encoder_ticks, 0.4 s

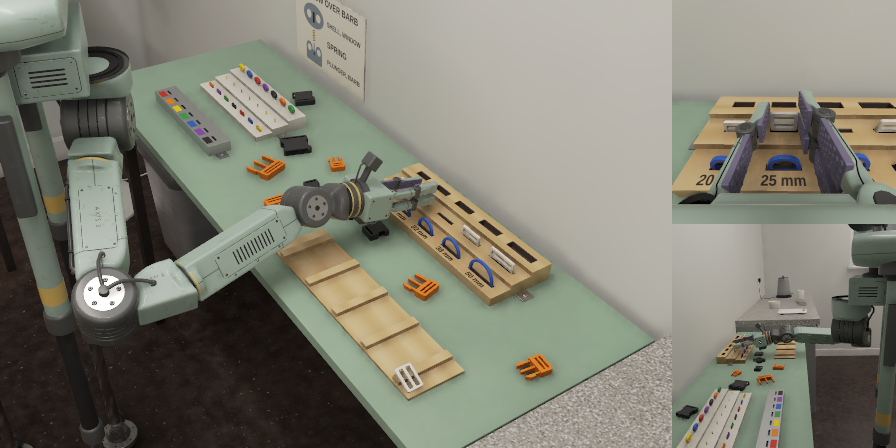R joints 99 69 -96 126 -136 21 26, 771 -136 59, 93 29 -21, 30 -96 0, 31. Torso joints 589. Base. Camera 306 -1285 901, 21 77 -60, 97 -26 0
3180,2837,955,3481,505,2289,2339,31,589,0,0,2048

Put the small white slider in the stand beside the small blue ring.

3182,2831,948,3479,501,2286,2334,21,589,0,0,2048
